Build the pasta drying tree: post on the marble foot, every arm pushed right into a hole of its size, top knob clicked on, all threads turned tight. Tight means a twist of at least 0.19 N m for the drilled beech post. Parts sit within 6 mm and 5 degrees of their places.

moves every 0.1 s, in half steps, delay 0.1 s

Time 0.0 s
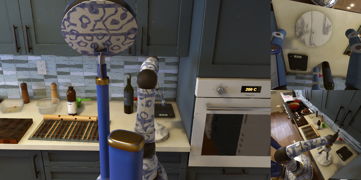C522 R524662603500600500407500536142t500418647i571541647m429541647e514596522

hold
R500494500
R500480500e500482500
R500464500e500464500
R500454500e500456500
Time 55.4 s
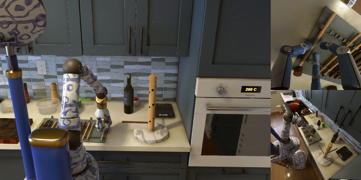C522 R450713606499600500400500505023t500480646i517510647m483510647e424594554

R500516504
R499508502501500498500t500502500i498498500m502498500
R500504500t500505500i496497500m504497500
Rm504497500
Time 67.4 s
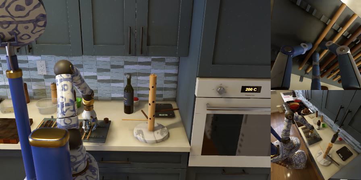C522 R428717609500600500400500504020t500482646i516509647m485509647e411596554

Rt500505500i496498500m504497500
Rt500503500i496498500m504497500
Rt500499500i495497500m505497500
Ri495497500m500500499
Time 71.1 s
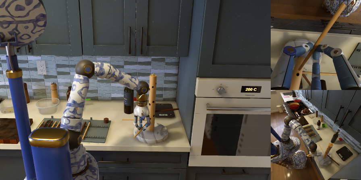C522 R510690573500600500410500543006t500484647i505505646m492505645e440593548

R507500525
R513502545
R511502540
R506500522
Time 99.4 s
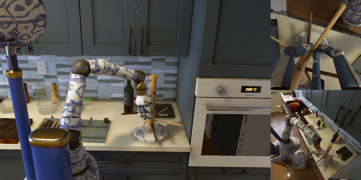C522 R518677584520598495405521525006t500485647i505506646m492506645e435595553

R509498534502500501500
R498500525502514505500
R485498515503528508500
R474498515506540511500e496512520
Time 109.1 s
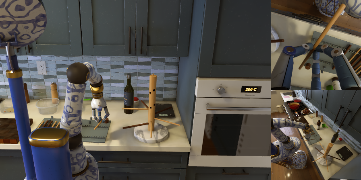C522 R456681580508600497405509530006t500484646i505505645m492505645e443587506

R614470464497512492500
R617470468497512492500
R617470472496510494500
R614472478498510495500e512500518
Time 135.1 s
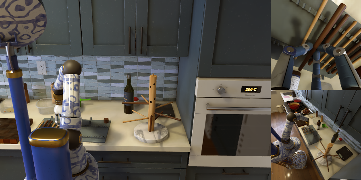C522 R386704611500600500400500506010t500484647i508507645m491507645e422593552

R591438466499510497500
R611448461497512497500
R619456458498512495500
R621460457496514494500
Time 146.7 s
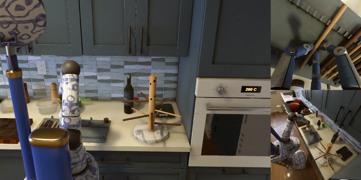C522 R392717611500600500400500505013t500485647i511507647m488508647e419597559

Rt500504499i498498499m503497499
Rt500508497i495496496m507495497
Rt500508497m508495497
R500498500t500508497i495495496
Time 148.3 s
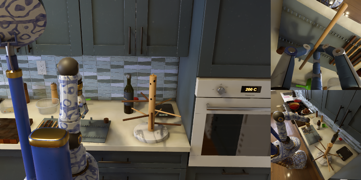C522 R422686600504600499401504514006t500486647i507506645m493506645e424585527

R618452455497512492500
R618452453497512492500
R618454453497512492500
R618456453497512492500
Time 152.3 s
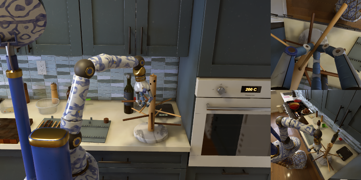C522 R515658583517598494408518536006t500486647i507506645m493506645e442589534

R508504527508504497500t500511495i492493495m509493494
R511502535506504496500
R512500533503504499500
R500500524503514503500m507493495
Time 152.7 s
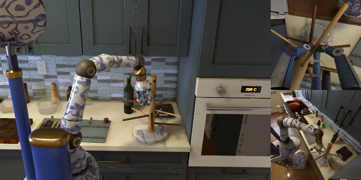C522 R517658590518598497410518540005t500486647i506506645m494506645e444590537

R487500516506526507500
R478498516507536509500
R476500520509542510500
R477500523510546511500
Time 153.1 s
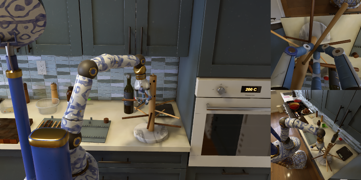C522 R513658593512599498422511561005t500486647i506506645m494506645e445591539

R478498525510546511500
R482498527510546511500
R484500528511546509500
R485500529514546508500
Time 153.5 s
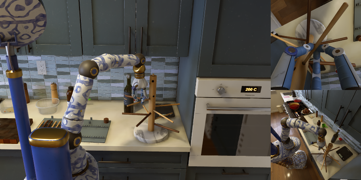C522 R508658599504600502447500585005t500486647i506506645m494506645e445592542

R488500532515546506500
R493498532514546504500
R495498531514546504500
R499500532515546505500
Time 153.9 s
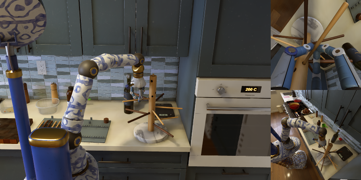C522 R506658606503599511479490597005t500486647i506506645m494506645e444592542

R503500532516546503500
R505500528513540499500
R506500522512534498500m507493495
R506500511507520499500t500507496i496496497m503495497
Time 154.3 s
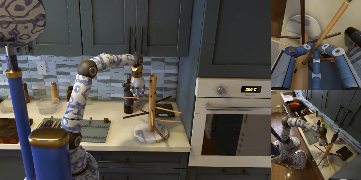C522 R506658612506598519509481598005t500486647i506506645m494506644e443592543

Rt500501498i503500500m496500500
Rt500497500i508503502m491503502
R504500500t500496500i509503502m490503502
Ri509503502m490503502
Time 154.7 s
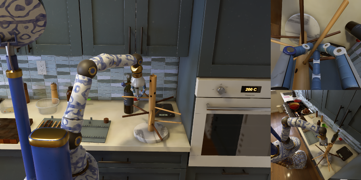C522 R507658612507598520512479597015t500483647i512508646m488508646e443592543

Ri504501501m496501501
Ri501500500
R501496498t500499500i501501500m499501500
R497486497
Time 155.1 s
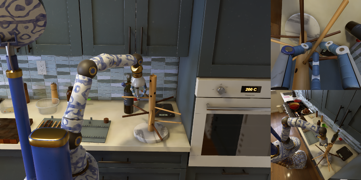C522 R506658612507598520511479597022t500481647i517509647m483509647e443592543

R491476496
R476464496500498504500
R460458496502496510500
R455464498
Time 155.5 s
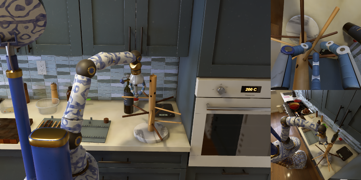C522 R500650612503598521510479597024t500481647i518510647m482510647e441591540

R460476498500498504500
R474488500
hold
hold
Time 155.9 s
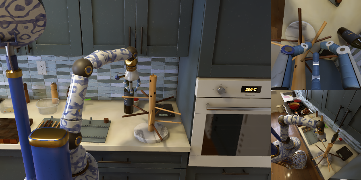C522 R496648612502598521510479597024t500481647i518510647m482510647e439589538

R500500500
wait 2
R463504499498492499500
R423510497499482497500
R391514496497472497500
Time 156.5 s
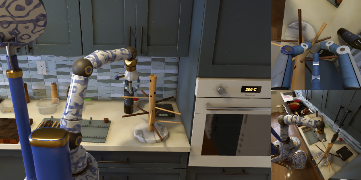C522 R488649611502598521504479598024t500481647i518510647m482510647e435588534

R378518495494464498500
R373522495494458498500
R380524496495456496500
R425516496496470498500
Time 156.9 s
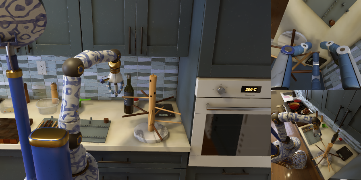C522 R464653610500598518479482596024t500481647i518510647m482510647e428585525

R474506500
hold
hold
R498500499498500499500
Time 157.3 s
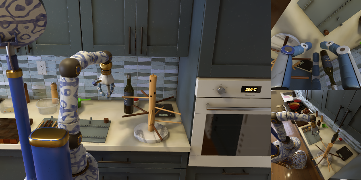C522 R458654610498599517470484594024t500481647i518510647m482510647e427585524

R479516513496490498500
R425558542492468492500
R348612565484438487500
R270654563483408484500e480524596
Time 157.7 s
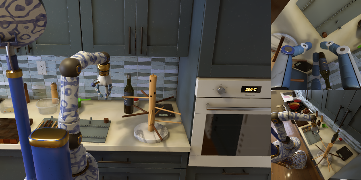C522 R442667617500600510448492585024t500481647i518510647m482510647e426586532

R216676527484390487500e463534604
R201670470490386493500e445540596
R231642427493396501500e438538573
R307598418495424507500e450528546
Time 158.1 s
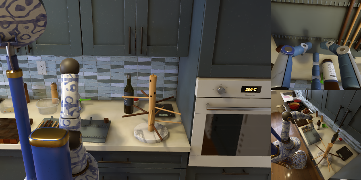C522 R389698616504600501405503531024t500481647i518510647m482510647e416594553

R398550445497458507500
R466516479
hold
R500498500
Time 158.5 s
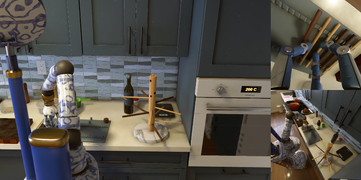C522 R370708606501600500400501505024t500481647i518510647m482510647e412596556

hold
hold
R503522519
R505540535
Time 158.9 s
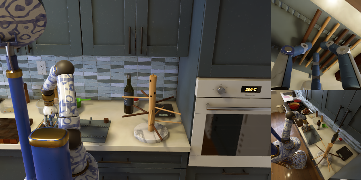C522 R370709607500600500400500505024t500481647i518510647m482510647e412597557

R504542532
R502530516
R500516504
R501508503t500503500i497498500m502498500
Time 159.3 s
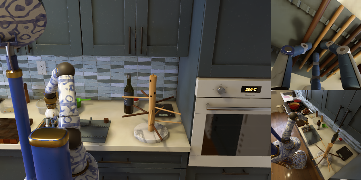C522 R370716612500600500400500505024t500481647i518510647m482510647e411602563

Rt500505500i495497500m504497500
Rt500505500
Rt500505500i495497500m505498500
Rt500501500i495497500m505498500
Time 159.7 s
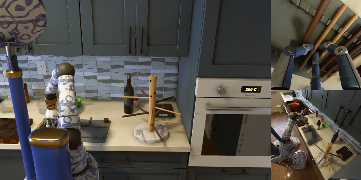C522 R370717612500600500400500505015t500485647i513508647m486508647e411602563

Ri494496499m501500499
Ri494496499m499500500
Rt500505498i497497498m503498499
Rt500508497i494495496m507495497
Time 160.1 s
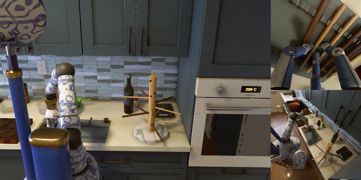C522 R370717612500600500400500505011t500485647i508506647m488508647e411602563

Ri494495495m508495496
Rt500508497
R500494500m502496499
R500484500m504496498
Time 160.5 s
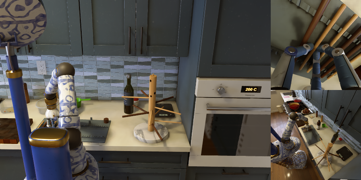C522 R370716612500600500400500505006t500486647i506506645m492506645e411601563

R500470500
R501454498
R511434496500502500500
R524420491498504499500
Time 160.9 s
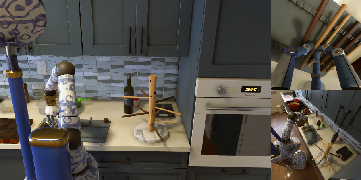C522 R371707612500600500400500505006t500486647i506506645m492506645e413598558

R553422484499506497500
R578432475499508497500
R599442467497510497500
R607450464497510497500
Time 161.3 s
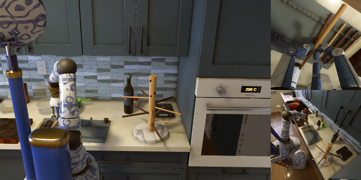C522 R386691607501600500401501511006t500486647i506506645m492506645e419590543

R612454464498512495500
R612454464498512495500
R612454464496512494500
R612454464496514494500
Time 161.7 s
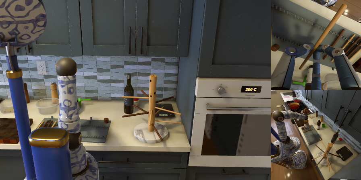C522 R410681599504600499402504519006t500486647i506506645m492506645e422585527

R612454464498514495500
R612454464498514495500
R612456464496514494500
R612458464496514494500
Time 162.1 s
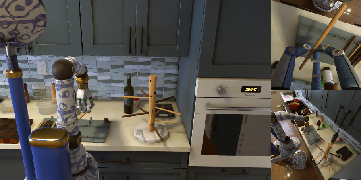C522 R434672592506600498405507529006t500486647i506506645m492506645e422584515

R614460464498514495500
R614460463498514495500
R614462463496512494500
R616462463496512494500
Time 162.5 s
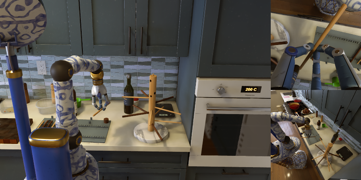C522 R458663584509600496408509538006t500486647i506506645m492506645e422584512

R616464463498512495500
R616464463498510495500
R616466463498508495500
R616468463498508495500
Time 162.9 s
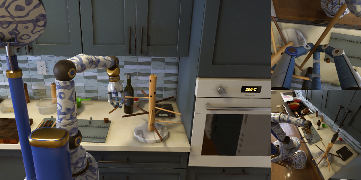C522 R485654575511599494411512545006t500486647i506506645m492506645e426584515

R612472468
R604476476499502497500
R584490497
R563502516
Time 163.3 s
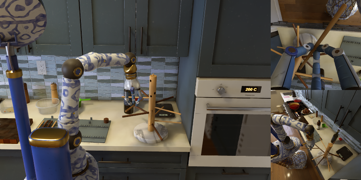C522 R503650572511599494412512546006t500486647i506506645m492506645e434585523

R536506518
hold
R502500501
hold
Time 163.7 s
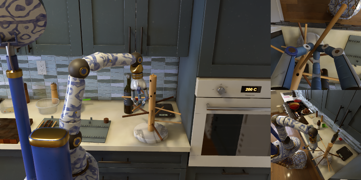C522 R508651574512599494412513546006t500486647i506506645m492506645e437586527

hold
R507496523
R516494544
R515498541
